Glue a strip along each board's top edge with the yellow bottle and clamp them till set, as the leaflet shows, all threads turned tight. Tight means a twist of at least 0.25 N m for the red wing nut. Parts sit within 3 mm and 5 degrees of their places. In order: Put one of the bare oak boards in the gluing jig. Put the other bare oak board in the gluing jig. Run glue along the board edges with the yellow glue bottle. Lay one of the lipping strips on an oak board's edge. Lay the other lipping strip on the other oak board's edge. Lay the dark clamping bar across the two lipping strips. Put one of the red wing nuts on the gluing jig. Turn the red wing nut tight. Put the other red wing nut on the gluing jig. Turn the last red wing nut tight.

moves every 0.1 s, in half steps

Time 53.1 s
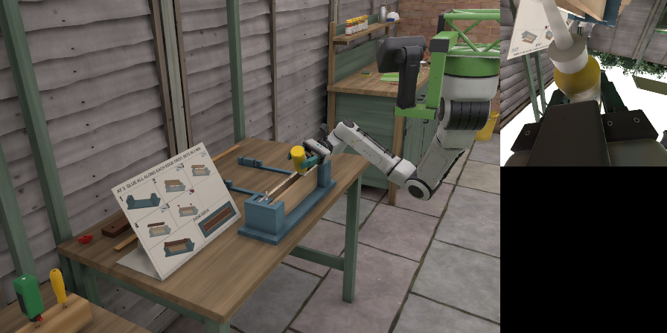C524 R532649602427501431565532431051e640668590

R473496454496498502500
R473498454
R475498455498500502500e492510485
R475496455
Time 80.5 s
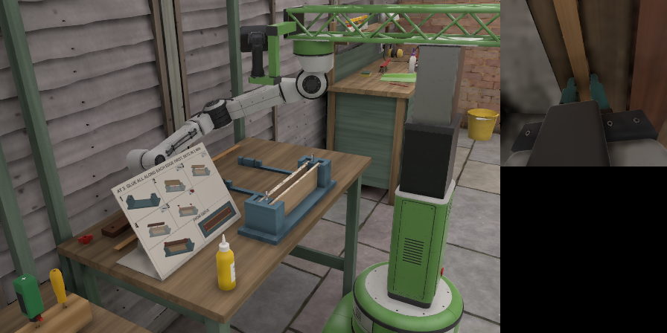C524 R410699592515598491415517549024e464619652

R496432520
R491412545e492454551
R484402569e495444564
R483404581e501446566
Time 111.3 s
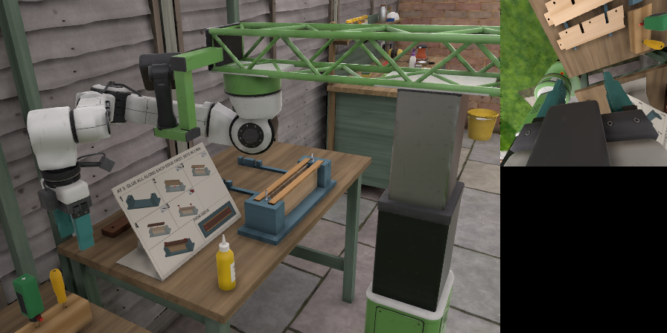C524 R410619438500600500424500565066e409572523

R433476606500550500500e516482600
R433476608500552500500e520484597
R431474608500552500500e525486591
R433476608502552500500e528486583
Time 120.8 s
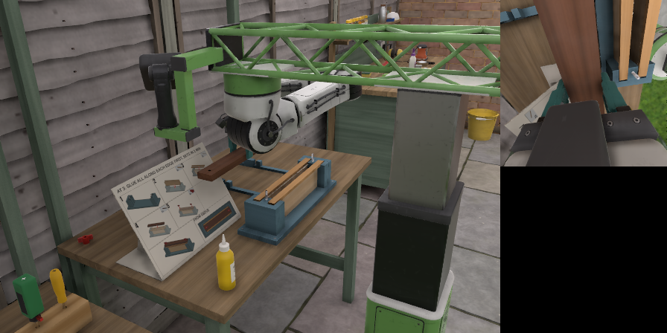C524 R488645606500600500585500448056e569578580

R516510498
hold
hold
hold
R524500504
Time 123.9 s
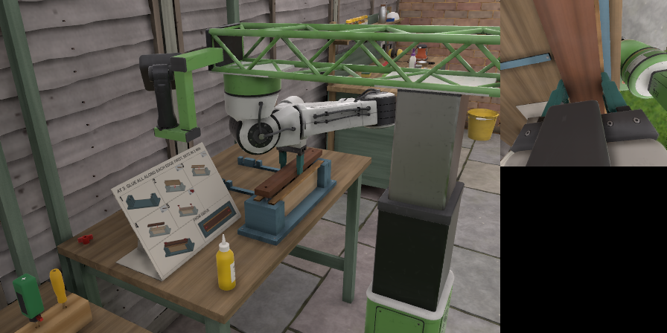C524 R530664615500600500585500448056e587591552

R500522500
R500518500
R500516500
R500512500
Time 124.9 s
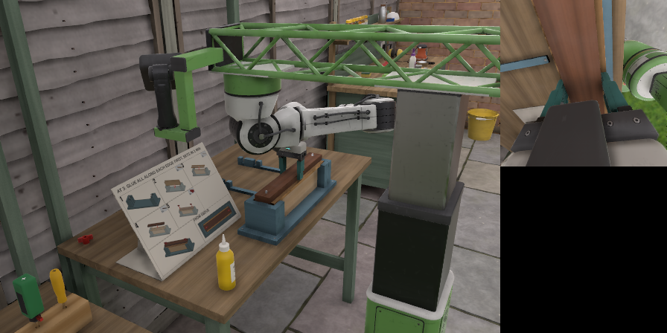C524 R530670615500600500585500448063e587595552

hold
R500500500
R500496500500500500476
R500472500500498500500
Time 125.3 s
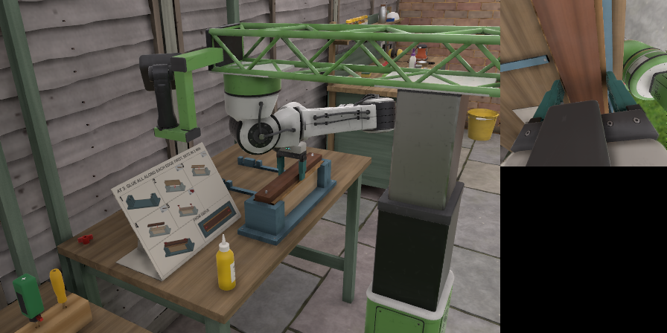C524 R530670615500600500586500448074e587595552

R498442500500494500500
R484412500502478500500
R462396502502460500500e490430519
R427406503502452500500e475434546
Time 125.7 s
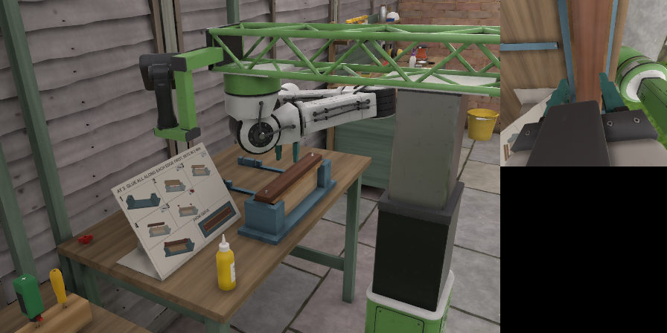C524 R525650615500600501594501466050e586584553

R395432505502452500500e463454571
R377452506504454500500e451472586
R373460505504454500500e443480591
R371464503502454500500e430478593
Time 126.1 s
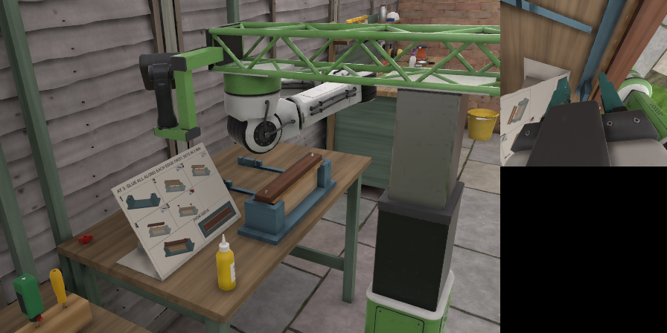C524 R499640616499600503600501500050e577577570

R369464505502456500500e422480593
R369464505504456500500e415480588
R371464505504456500500e405482583
R371464505504456500500e400478574
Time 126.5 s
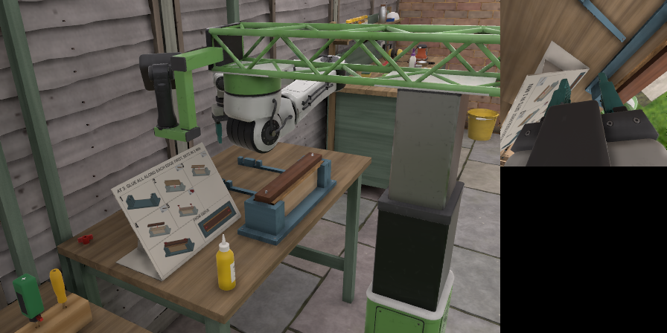C524 R475634617498600505596500528050e558572589

R371464505504456500500
R369470499504454500500
R368478493504454498500
R369494483504452498500e381498546
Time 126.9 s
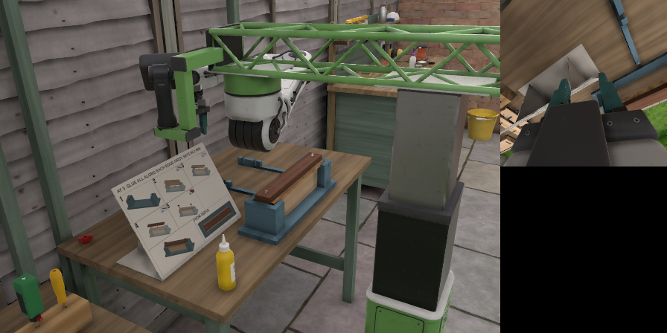C524 R444627617497600507579498562050e535569603

R372510471506450499500e384502536
R378526457506450499500e389512529
R385540448506450499500
R395554441504454498500
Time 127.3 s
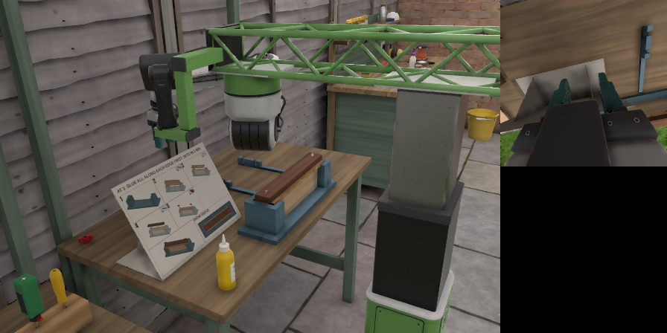C524 R418634608496599510551494586050e510572609

R404564434504456498500
R407568430506456499500e395534501
R409568430506456499500
R409568430506456499500
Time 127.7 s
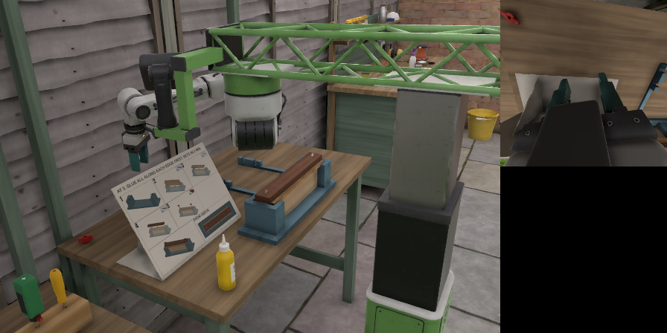C524 R398648593495599512521490597050e487579610

R409570430504456496500
R409570430504456496500e392540471
R410568433506456497500e395534463
R410568433506456497500
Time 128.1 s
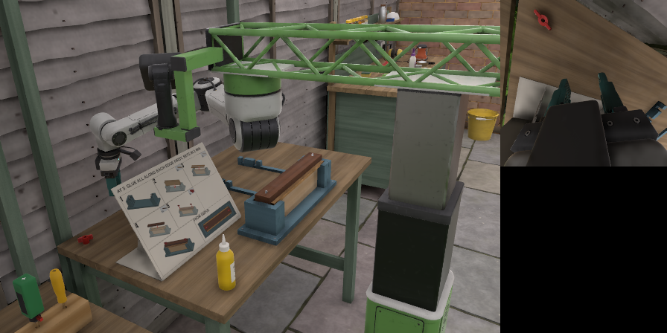C524 R379662579494599514488486598050e464588604

R409568430506456497500
R410568433506456497500e406540440
R414564435506460499500e414532437
R431552449504468498500
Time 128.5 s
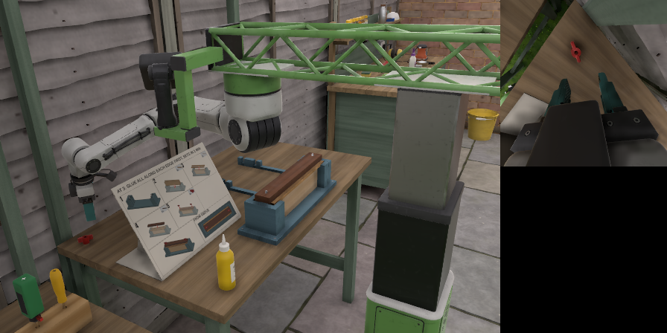C524 R360677565492598516459483590050e443596592

R451536463502476498500
R474516483502488500500
hold
hold
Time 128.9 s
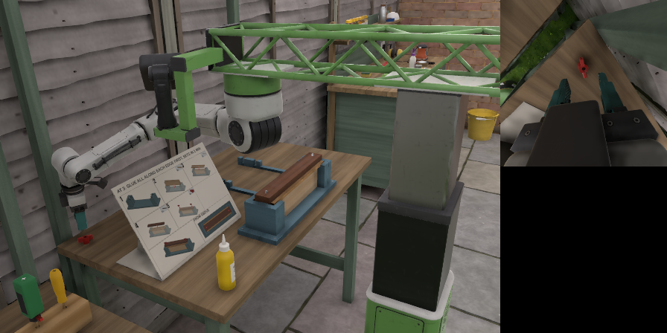C524 R356680561492598516452482586050e436600586

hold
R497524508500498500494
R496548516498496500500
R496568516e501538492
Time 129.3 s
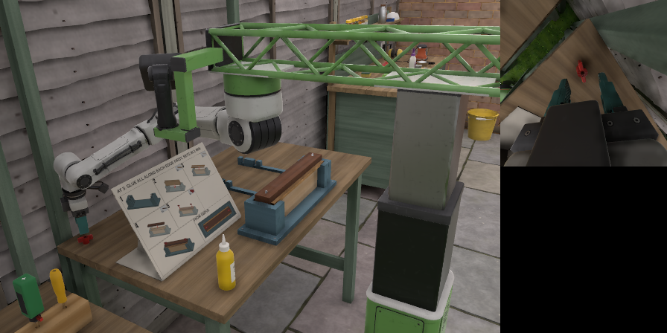C524 R355687563492599515451483585047e436603585

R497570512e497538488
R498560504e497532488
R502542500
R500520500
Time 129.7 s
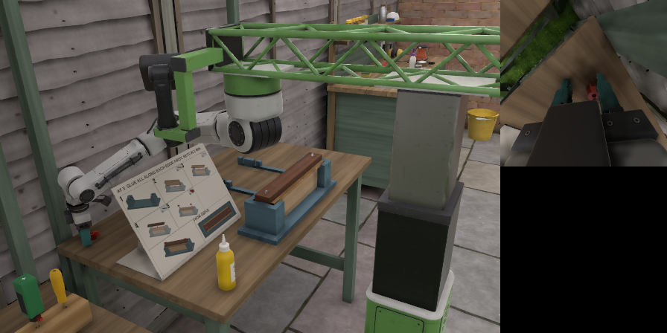C524 R355698564492599515451483585044e436610583

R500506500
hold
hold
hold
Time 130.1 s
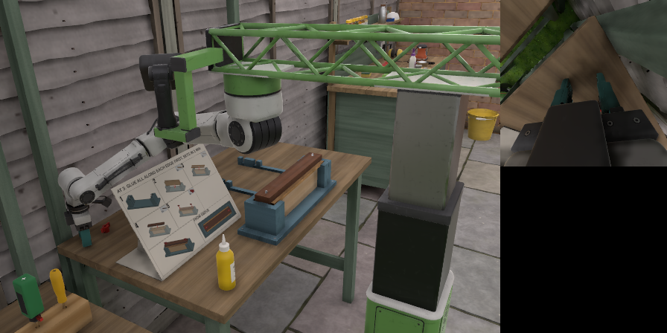C524 R355698564492599515451483585044e436610583

R500496500
R500480500
R502458500500500500506
R504434496
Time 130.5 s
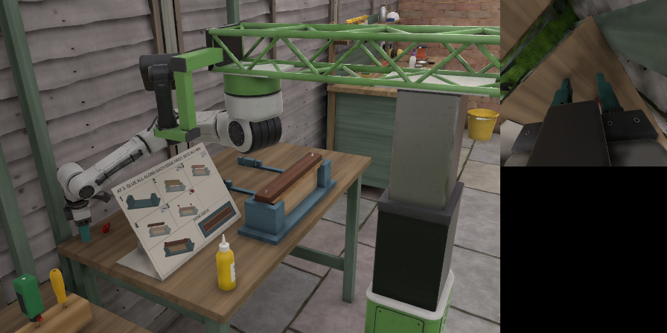C524 R355693564491598515451483585044e436608584

R505422490e503452514
R507432487e505456513
R507452487e505470509
R507476491e502486504
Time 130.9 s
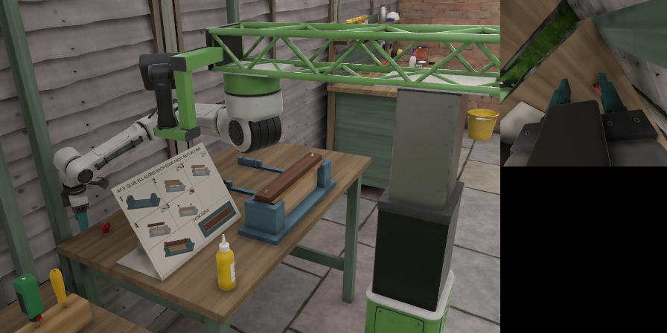C524 R356680562491598515451483585050e437600586

hold
R500498500
hold
R500500500500498500494
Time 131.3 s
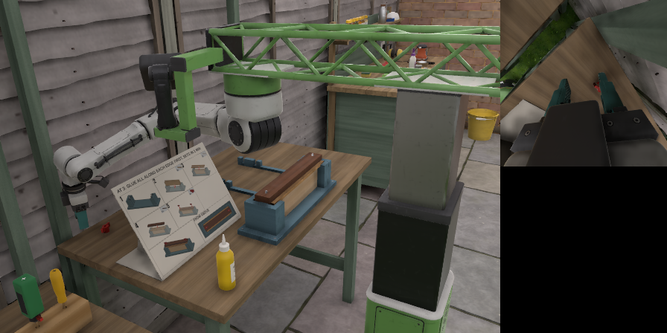C524 R356680562492599515450483585050e437599587

R505504509500488498500
R512508521502476496500
R518512536505460494500
R523514547505448492500e526490523
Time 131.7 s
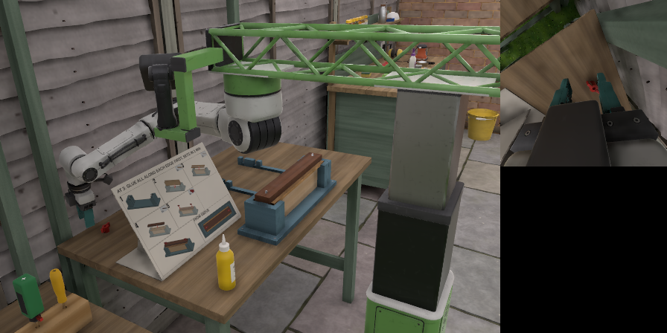C524 R359682567491598515433483572044e440599589

R527516553505440490500e530488525
R527518555505438490500e526492523
R527526553505440490500e528502521
R523532549505448492500e524504517
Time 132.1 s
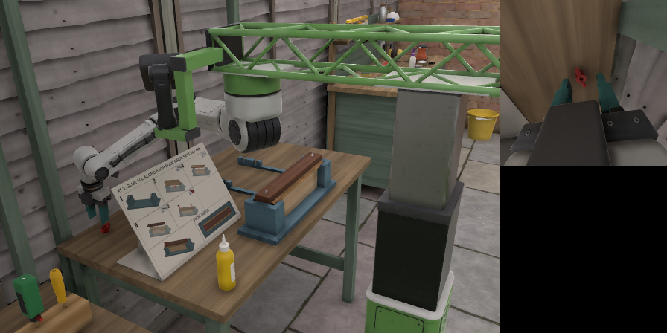C524 R365686578492599515408487536044e446598594

R517546532503466494500
R509554513502484496500
R502550502
R500536500500498500500
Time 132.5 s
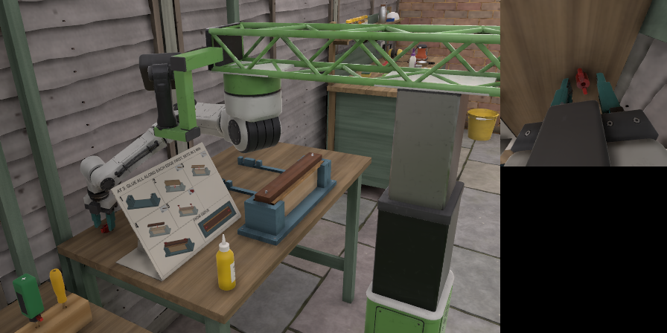C524 R366697581492599515404489525044e447603594

R500518500
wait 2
R500500500500500500460
R500500500500500500460
R500500500500500500460
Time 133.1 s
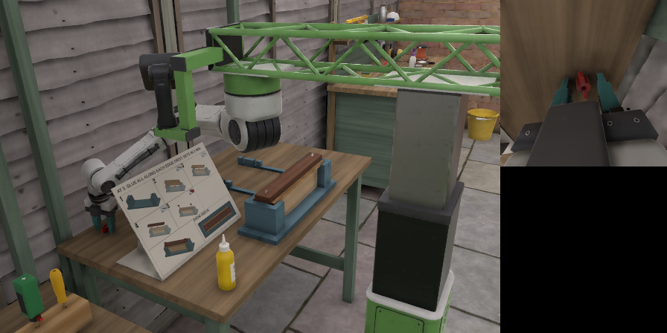C524 R366698581492599515404489524044e447605593

hold
R500498500500500500460
hold
hold
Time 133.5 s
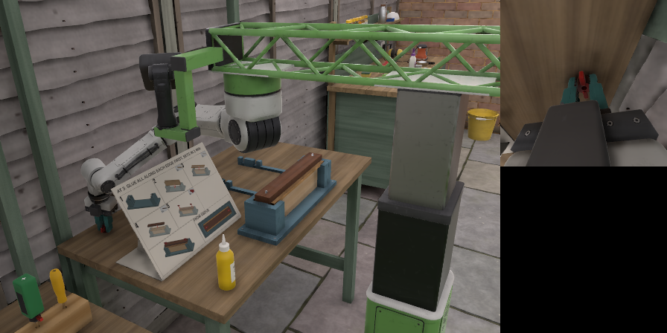C524 R366698581492599515404489524022e447605593

hold
R502496500
R504476500500504502500
R509450507500508502500e513464515
R531436527498514502500e533452529
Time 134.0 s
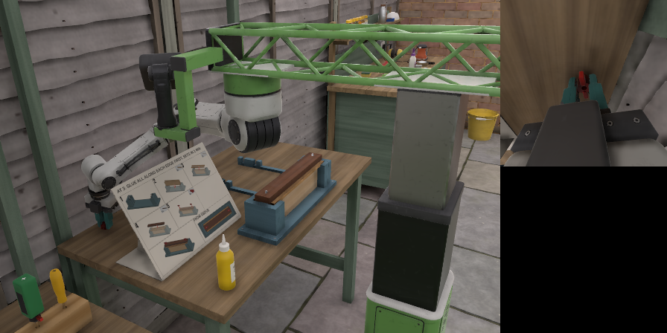C524 R367693582491598515404488527021e448601595

R557436550496520502500
R578444566494524501500
R585452571496524500500e590462545
R587456573496522500500e591460539
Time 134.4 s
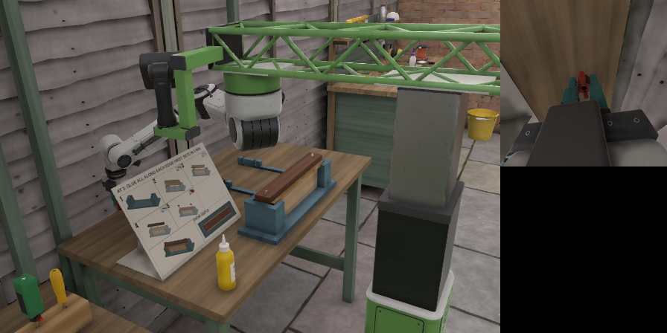C524 R379683592492599513409487540021e465593604

R587456575496522500500e595464534
R587458575496522502500e594464526
R587456573496522502500
R587458573496522500500
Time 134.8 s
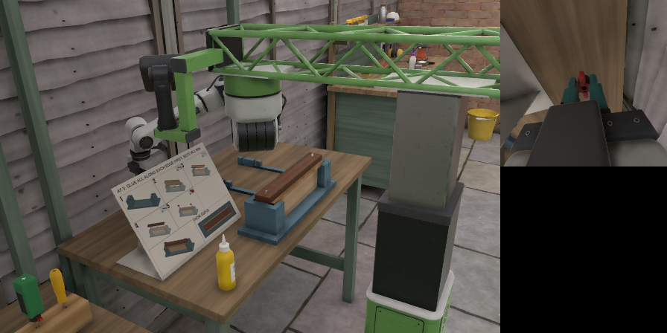C524 R400672610493599512418488556021e485585610

R587456573496522500500
R587458573496522500500e584466502
R587458573496522500500e579464498
R587456573496522500500e577468494
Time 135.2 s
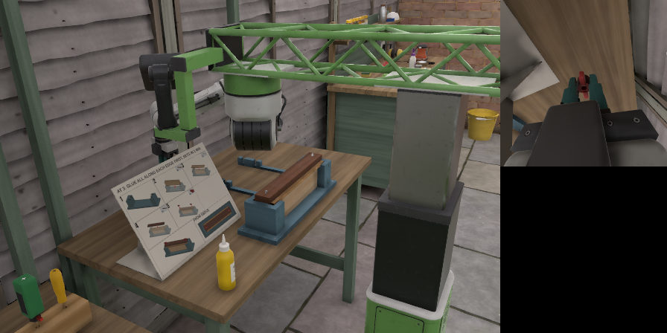C524 R418663625495599510428489569021e503578611

R591460572496522500500e579476490
R596464568498522502500e574476487
R598468560498524502500e574478483
R605474553496524500500e576482480
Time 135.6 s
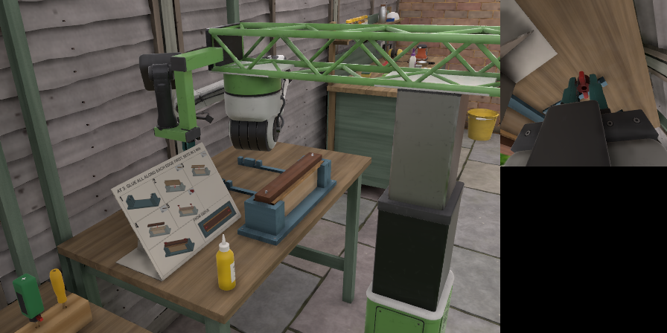C524 R438656639495600508441490580021e520573608

R610478547496524500500e575486477
R615486538496524500500e575486473
R618492530496524500500e575488469
R620498522496522500500e576492465
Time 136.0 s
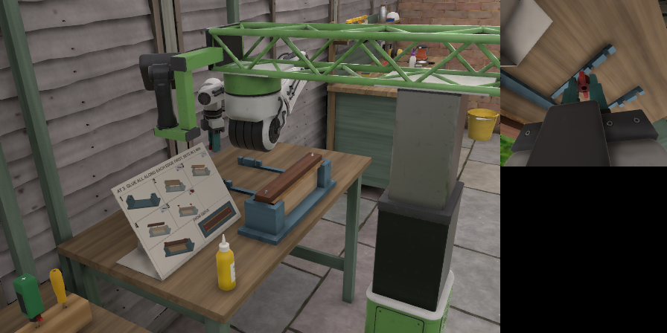C524 R462652648497600506456493590021e536570602

R621502516498522500500e574492461
R622506510498522498500
R620506508496522498500
R620508508496522500500
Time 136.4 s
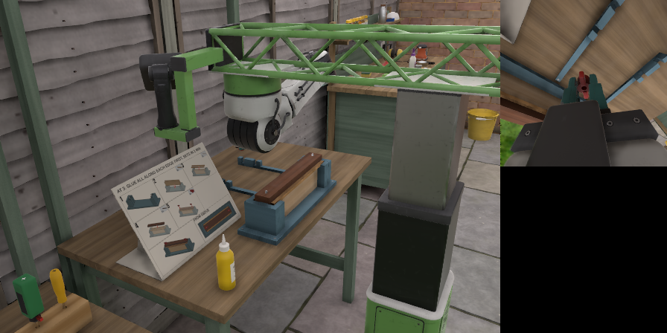C524 R488653651498600504471495596021e551569594

R622508508498522500500e559500456
R622508506498522500500e553494455
R620506508498522498500
R622508508496522498500
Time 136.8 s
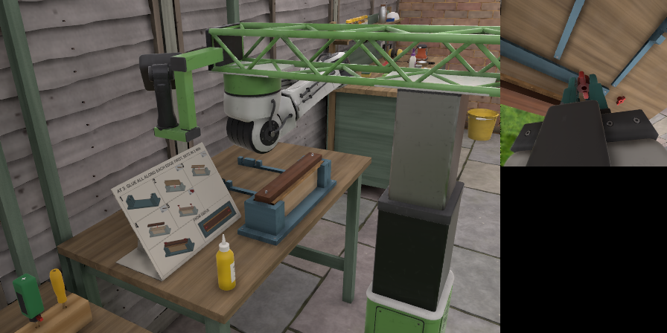C524 R514655652499600503487497599021e563570584

R622508508496522498500
R620508506498522500500e533508467
R614506506498522498500e527504471
R594504505498518498500e518504480
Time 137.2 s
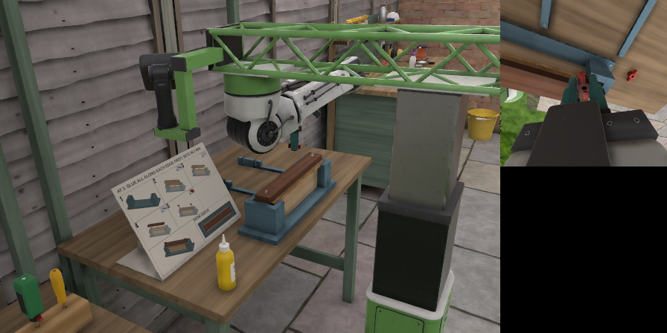C524 R539657654500600501503499600021e570572577

R566504505498512498500
R534502501
R510500501500502500500
hold
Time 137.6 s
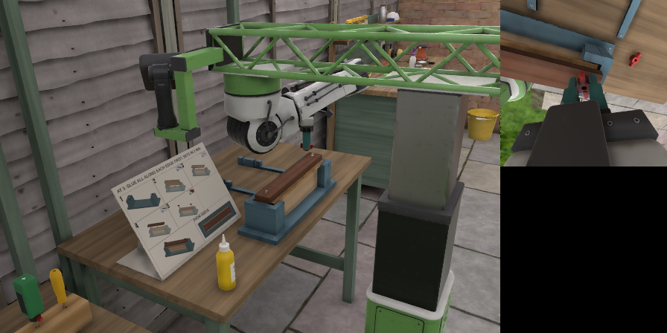C524 R548657654500600500508500600021e572573575

R500500500
hold
hold
R498500500
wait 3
R520504498499500490500
R537508496498500480500
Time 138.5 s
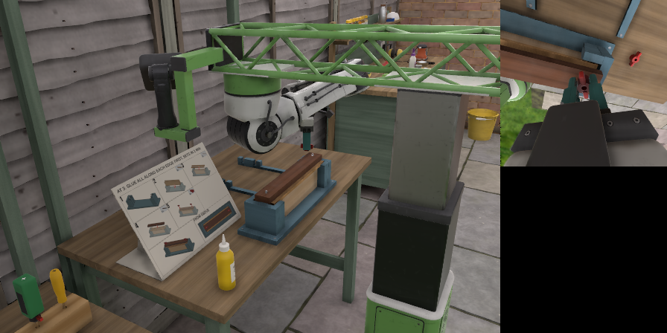C524 R549658654503600500509500600021e572573576

R532514497498500480500
R520518498499500488500
R510514499501500494500
R504504498
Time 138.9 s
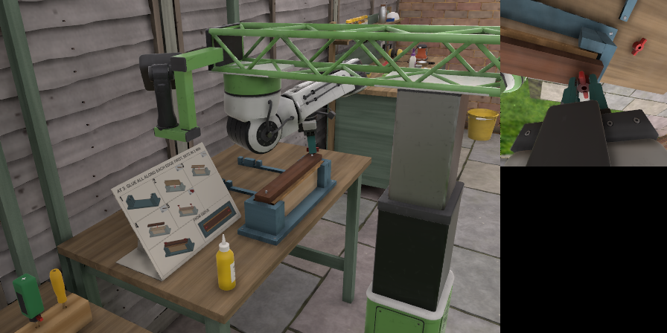C524 R554661654513599499509500600021e571573577

hold
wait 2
R500500500
R500502500
R500506500498500502500
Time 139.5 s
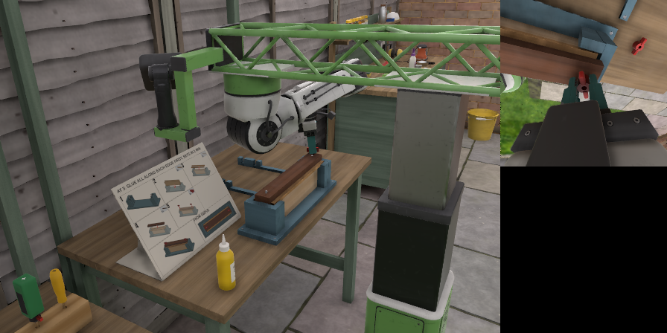C524 R554661653513599499509500600021e571573577

R500510500
R500512500500500500500
R500500500500500500500
hold
hold
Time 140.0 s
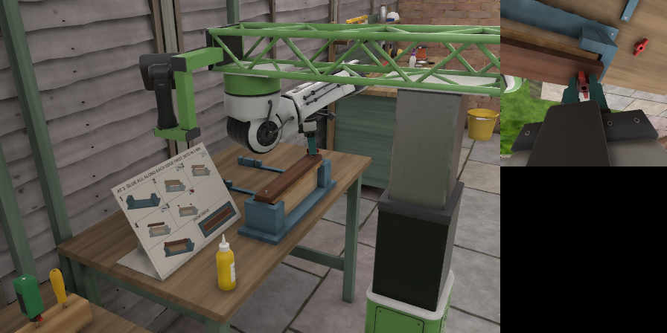C524 R554662654512599498509500600021e571574577

hold
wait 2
R500500500500542500500
R500500500500584500500e486498515
R500500500500602500500
